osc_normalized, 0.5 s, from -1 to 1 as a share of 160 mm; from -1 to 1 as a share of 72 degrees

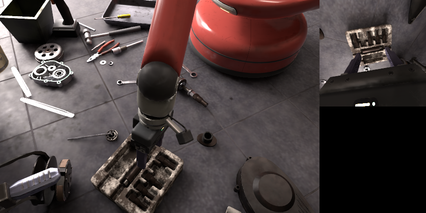R 653 395 171, 15 10 -98, 82 54 18, 70. Camera 763 661 728, -28 -55 -79, -89 46 0

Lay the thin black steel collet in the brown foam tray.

done
